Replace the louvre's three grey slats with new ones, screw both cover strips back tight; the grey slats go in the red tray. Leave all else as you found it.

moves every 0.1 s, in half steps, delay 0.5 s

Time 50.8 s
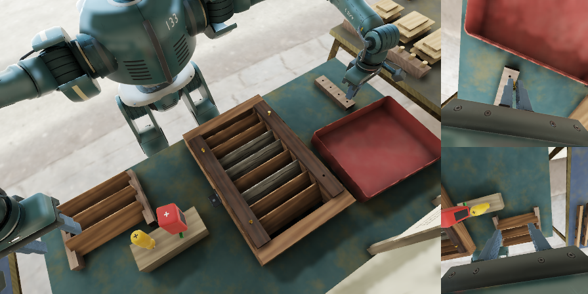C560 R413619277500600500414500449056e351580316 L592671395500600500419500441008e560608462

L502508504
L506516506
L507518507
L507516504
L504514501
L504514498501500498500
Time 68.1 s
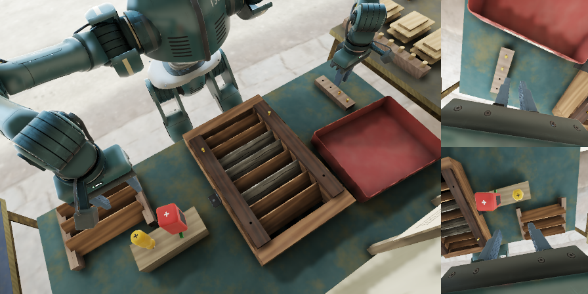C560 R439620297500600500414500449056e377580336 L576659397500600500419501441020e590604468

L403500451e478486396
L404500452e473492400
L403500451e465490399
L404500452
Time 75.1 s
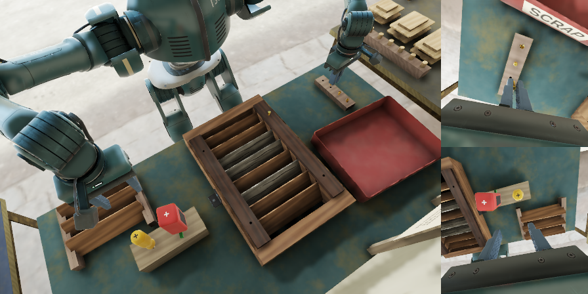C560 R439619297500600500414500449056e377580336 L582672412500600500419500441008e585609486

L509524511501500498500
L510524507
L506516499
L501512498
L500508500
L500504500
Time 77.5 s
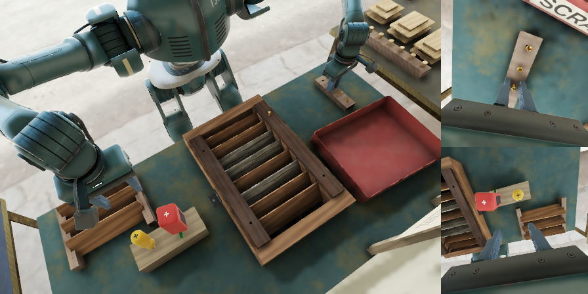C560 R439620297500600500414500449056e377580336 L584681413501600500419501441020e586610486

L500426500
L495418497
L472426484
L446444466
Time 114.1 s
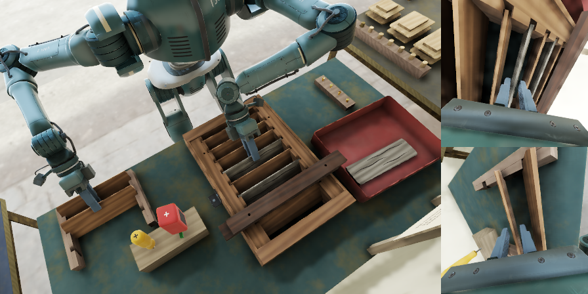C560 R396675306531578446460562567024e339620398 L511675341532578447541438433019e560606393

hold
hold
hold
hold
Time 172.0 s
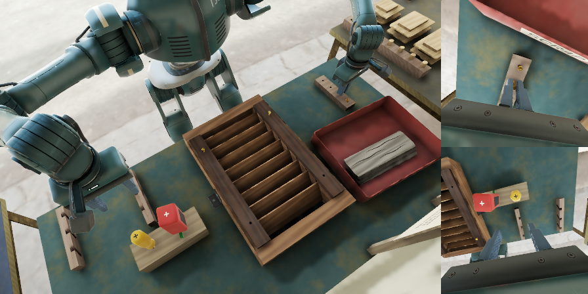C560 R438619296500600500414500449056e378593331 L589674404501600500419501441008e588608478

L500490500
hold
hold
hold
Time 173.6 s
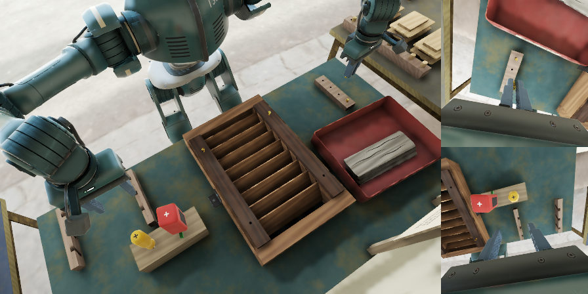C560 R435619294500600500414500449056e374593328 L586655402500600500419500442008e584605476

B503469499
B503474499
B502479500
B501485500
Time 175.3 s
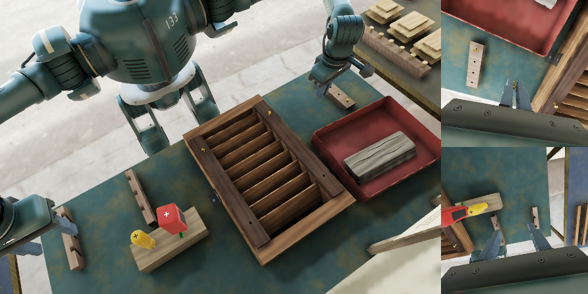C560 R411619276500600500414500449056e352593312 L562655384500600500419501442008e562605459

L441500405e500484396
L441500405
L441500405
L441502405
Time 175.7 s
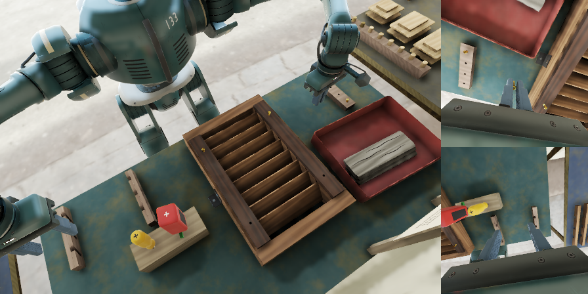C560 R411619276500600500414500449056e352593312 L555655373501600501419501442008e565603444

L441500405
L441500405
L441500405499500502500
L443500406
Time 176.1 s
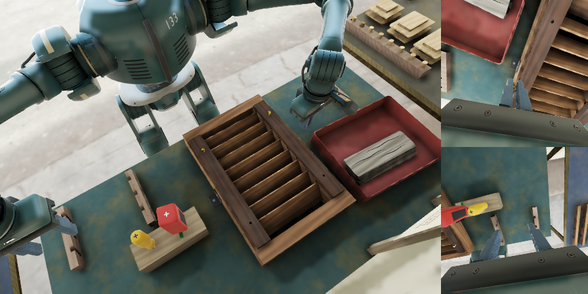C560 R411619276500600500414500449056e352593312 L543655353501600501419501442008e563601421

L443500406
L441502405e430496414
L443502406
L443502406
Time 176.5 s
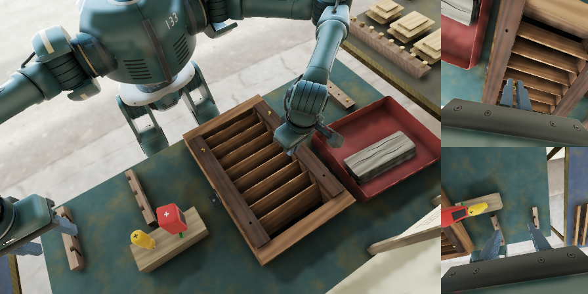C560 R411619276500600500414500449056e352593312 L531655332501600501419501442008e555600399

L447504411
L461510433
L476516457
L490514476
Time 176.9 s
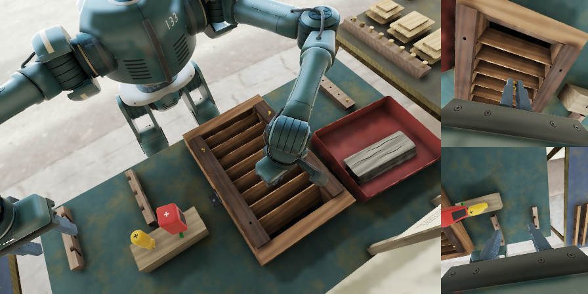C560 R411619276500600500414500449056e352593312 L518655312500600501419500441008e540600380

L495508487
hold
hold
hold
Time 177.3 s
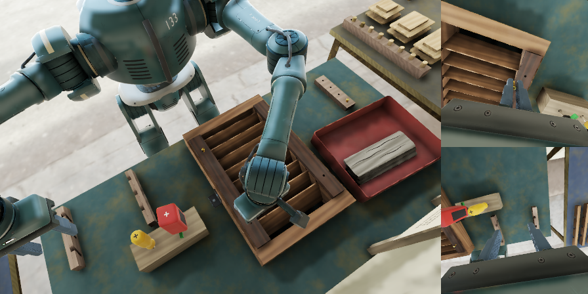C560 R411619276500600500414500449056e352593312 L508657295500600501419501441008e523603368

hold
hold
hold
hold
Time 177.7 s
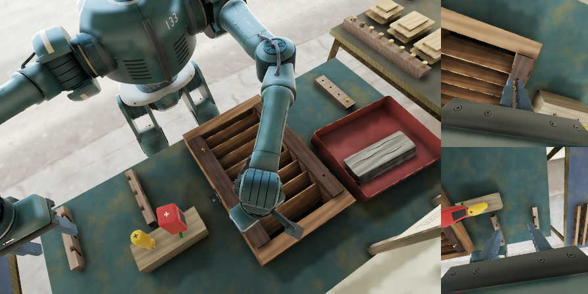C560 R411619276500600500414500449056e352593312 L507658293500600500419500442008e521603366

hold
L502498501
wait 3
L490512493
L482522490
L487524491
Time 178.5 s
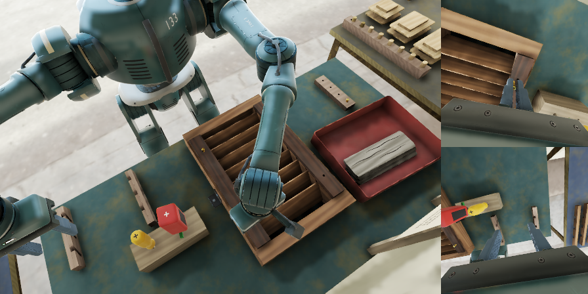C560 R411619276500600500414500449056e352593312 L507658293500600500419500442008e521603367

L499516494
L503512499
L502510501
L500506500
hold
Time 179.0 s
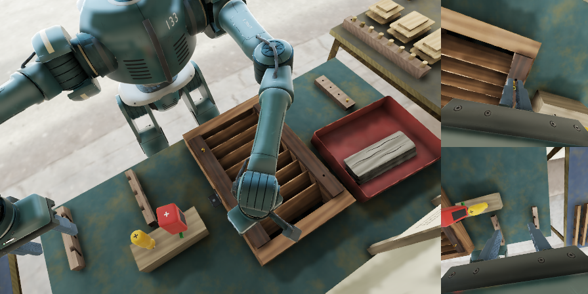C560 R411619276500600500414500449056e352593312 L505661292500600501419500442008e518605365

hold
hold
L500504500
L500510500
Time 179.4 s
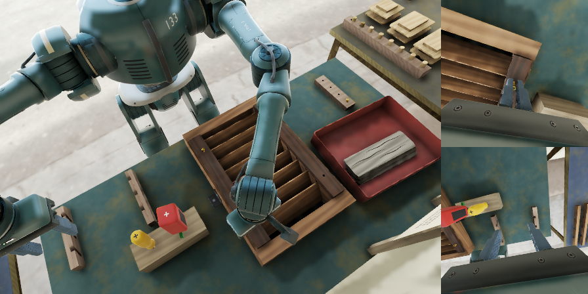C560 R411619276500600500414500449056e352593312 L505663291500600500419500442008e518606365

L502514501
L502512501
L500508500
hold
hold
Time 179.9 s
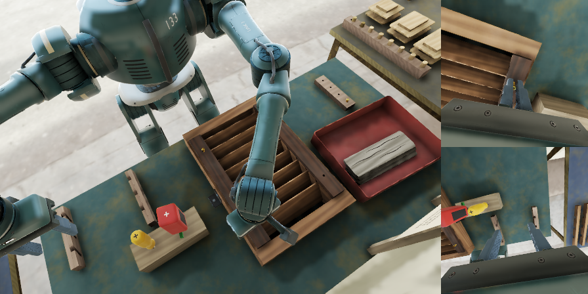C560 R411619276500600500414500449056e352593312 L505664291500600500419500442008e518607365

L500506500500500500512
hold
hold
hold
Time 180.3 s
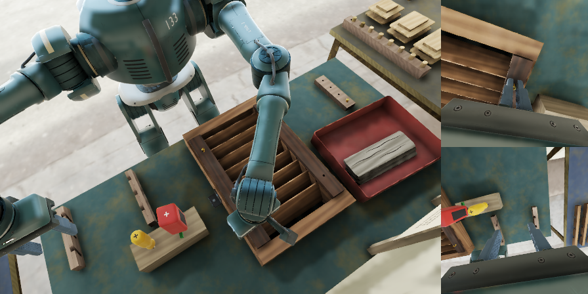C560 R411619276500600500414500449056e352593312 L505665291500600500419500442008e518607365

hold
hold
L506476506
L517456518
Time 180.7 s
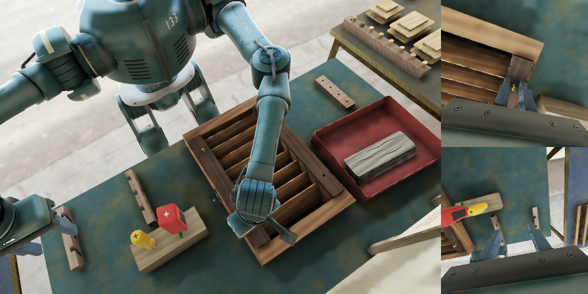C560 R411619276500600500414500449056e352593312 L505666291500600500419500442020e518608365

L540460544
L561480570
L572492583
L574498586
L574500586
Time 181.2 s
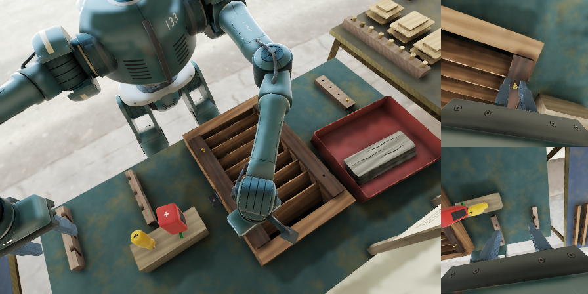C560 R411619276500600500414500449056e352593312 L507662293500600500419500442020e521605367

L574500586
L576500588
L573500585
L574500586e546494589
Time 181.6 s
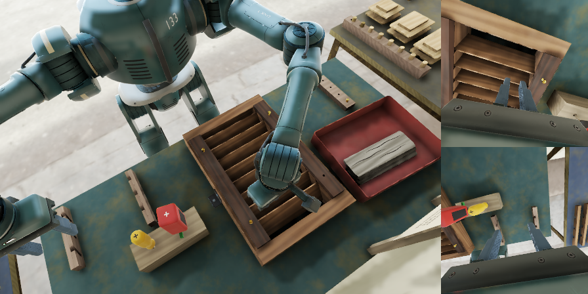C560 R411619276500600500414500449056e352593312 L521659309500600500419500441020e542602382

L574500584
L574500584
L574500586
L573500585
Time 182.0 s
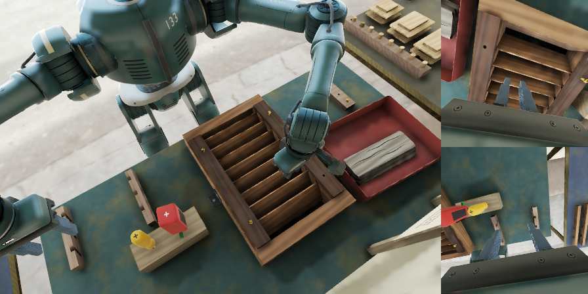C560 R411619276500600500414500449056e352593312 L537659328500600500419500442020e556603401

L574500586
L574498584
L574500584
L574504584e497504580
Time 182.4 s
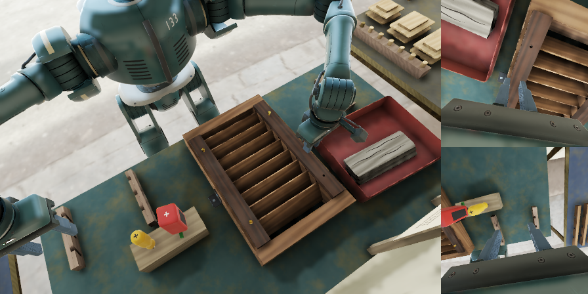C560 R411619276500600500414500449056e352593312 L552659346500600500419500442020e563603421

L574510586e492504579
L572524583e489504570
L567538579
L565550575
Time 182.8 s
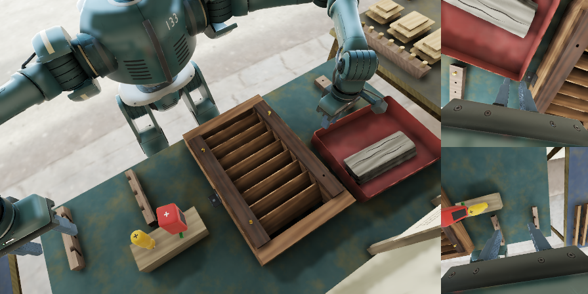C560 R411619276500600500414500449056e352593312 L568659365500600500419500442020e565604440

L561556570
L550548555
L534534540
L515516520
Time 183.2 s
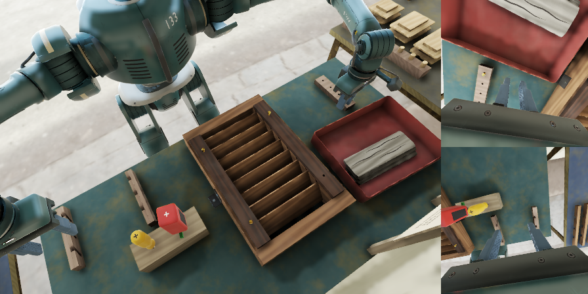C560 R411619276500600500414500449056e351593312 L583664382500600500419500442020e563606455

L506504506
hold
hold
hold
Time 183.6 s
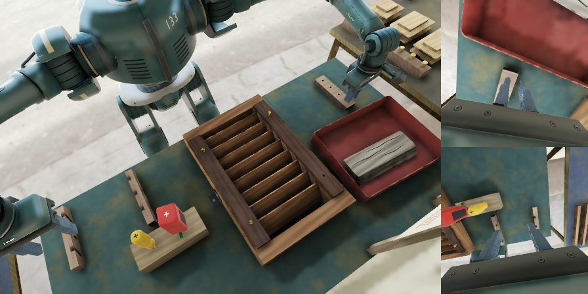C560 R411619276500600500414500449056e351593312 L593674395500600500419500442020e561608462

hold
L498514499
L498528499
L499530502500498500500
L500522500
L500512500
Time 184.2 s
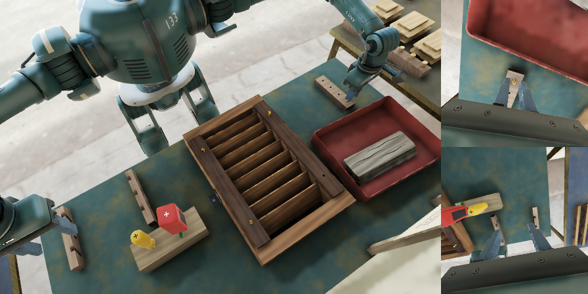C560 R411619276500600500414500449056e351593312 L594674396500600500419500441020e561608462

hold
L500500500
L500500500500500500480
hold
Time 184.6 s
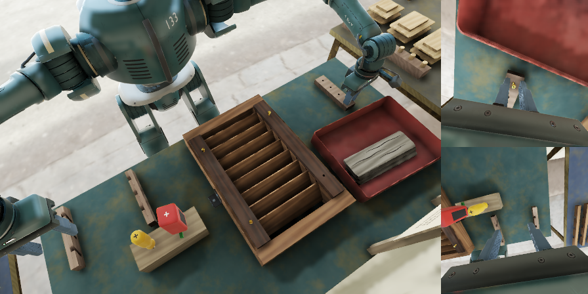C560 R411619276500600500414500449056e352593312 L594680396500600500419500441020e561609461

hold
hold
hold
hold
L500492500
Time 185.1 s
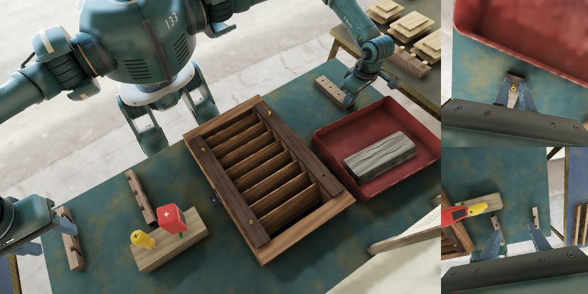C560 R411619276500600500414500449056e352593312 L594680396500600500419500441012e561609461

L500482500
L500466500
L500452500
L500432500
L498416496
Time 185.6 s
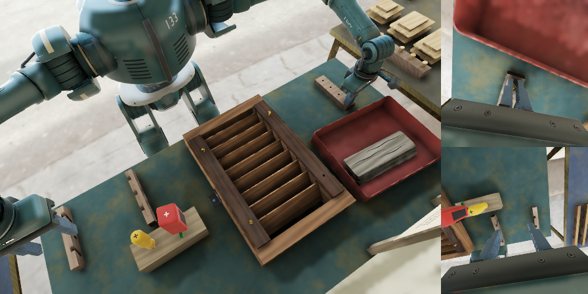C560 R411619276500600500414500449056e351593312 L594680396500600500419500441008e561609461

L489416481501500498500
L479428459
L467458432
L457488410e515484435
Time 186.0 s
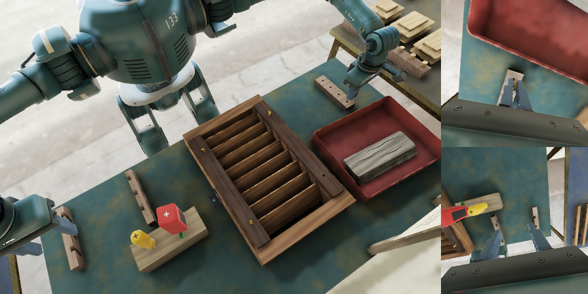C560 R411619276500600500414500449056e351593312 L594669396500600500419500441008e561608463

L453502401
L452502403
L451502402
L452500403
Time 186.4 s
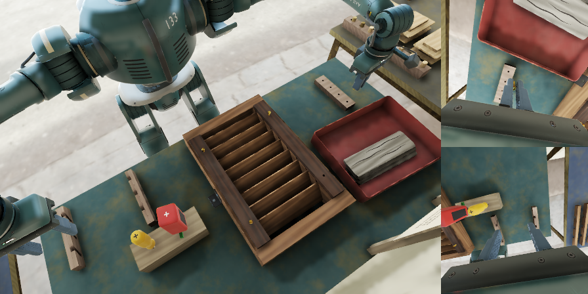C560 R411619276500600500414500449056e352593312 L590655387501600500419501441008e562605457

L451500402
L452502403
L452502403
L452500403e477490409
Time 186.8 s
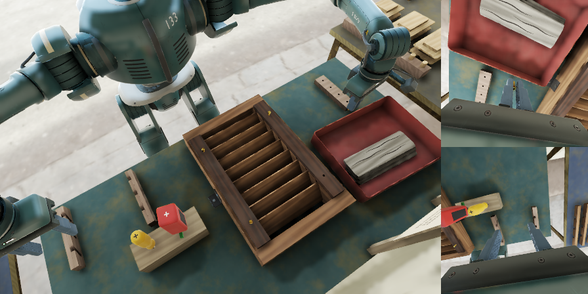C560 R411619276500600500414500449056e352593312 L580655366501600501419501441008e565603440

L453502405
L455504409
L466512429
L478516454
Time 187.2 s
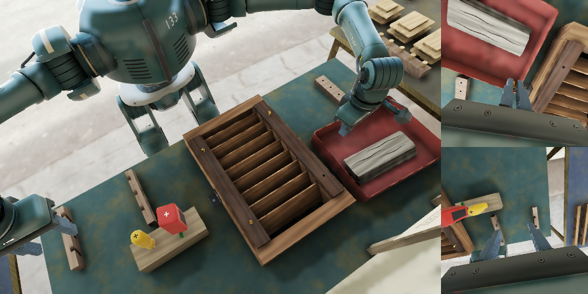C560 R411619276500600500414500449056e351593312 L569655345501600501419501441008e563602419

L490514479
L495508489499500502500
L499502494
hold
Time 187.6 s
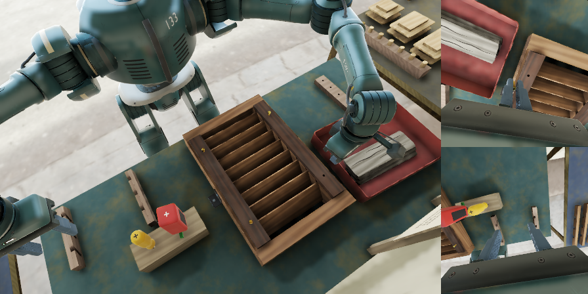C560 R411619276500600500414500449056e352593312 L560656326501600501419501441008e556602401

hold
hold
hold
L496506499
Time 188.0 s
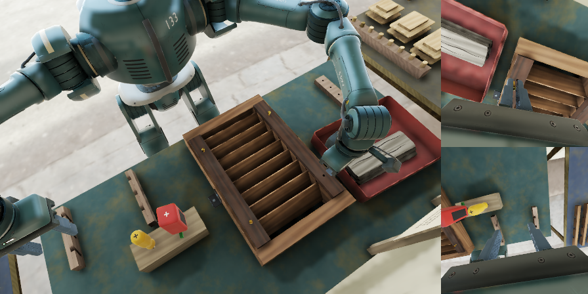C560 R411619276500600500414500449056e352593312 L559658323500600500419500441008e555603398

L489512498
L487516498500502500500
L489514498
L495514497
L501512496
L501512498
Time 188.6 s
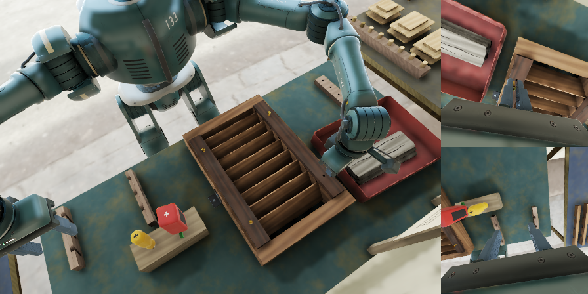C560 R411619276500600500414500449056e352593312 L558659323500600500419500441008e555603398

L500510500
hold
hold
hold
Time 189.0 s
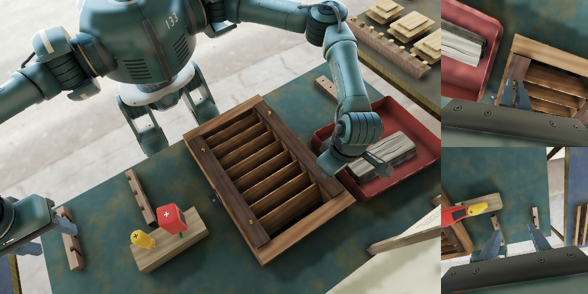C560 R411619276500600500414500449056e352593312 L557662322500600500419500441008e554605397

L500506500
L500512500
L500514500
L498512499
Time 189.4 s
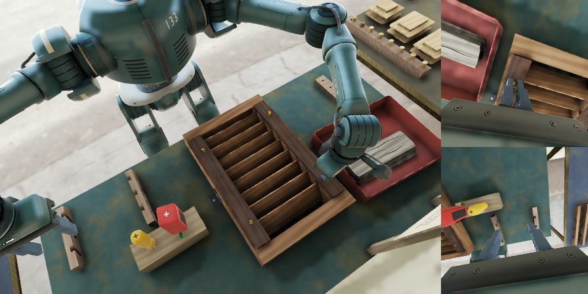C560 R411619276500600500414500449056e352593312 L557664322500600500419500441008e554605397

L498508499
hold
hold
L498506499500500500512
hold
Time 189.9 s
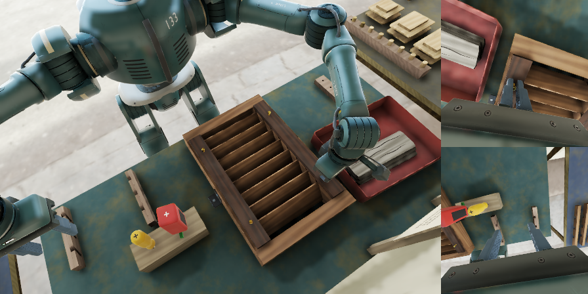C560 R411619276500600500414500449056e352593312 L557666322500600500419500441008e554606397

hold
hold
hold
hold
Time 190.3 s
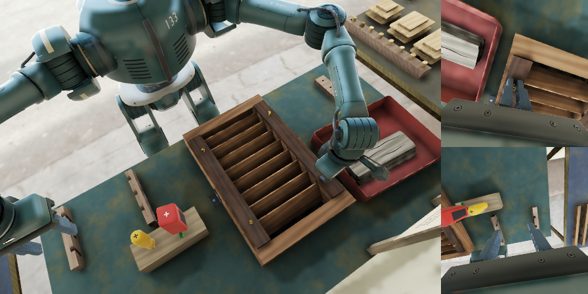C560 R411619276500600500414500449056e352593312 L557666322500600500419500441008e554606397

R519502511491502496519 L501476503
R539506524481506492500 L503452509
R556508535476510489500 L517442536498502499500
R562508537472510488500 L530450563
R570508540470510487500 L539460582500504500500
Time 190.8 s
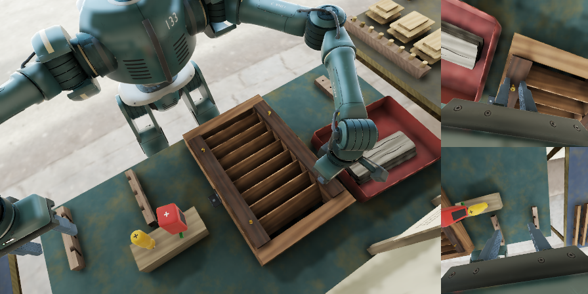C560 R411619276500600500414500449056e351593312 L557667322500600500419500441020e554607397

R570506540468510486500 L541468590
R568508539468510486500 L543474594502504501500
R567506540470510487500e533484486 L541474593502506501500
R567506540470510487500e544478484 L542474591
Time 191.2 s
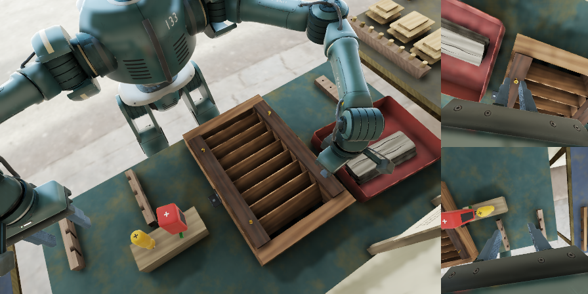C560 R420620282505599486412498453061e351594312 L559657327501600500418501442020e558602405

R568506539470512487500 L544474592500504500500
R566510538471512485500 L542474591500504500500
R566516535471510485500 L540474587501504498500
R554518527473508489500 L531480572503504499500
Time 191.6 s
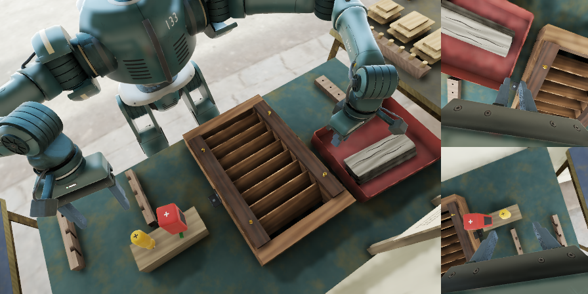C560 R435622290513592462408497461075e356592309 L567650347501600500417500445020e564601424

R541518518480506491500 L521488551
R522510510489504495500 L512492525
L504496508500500500500
R498500499
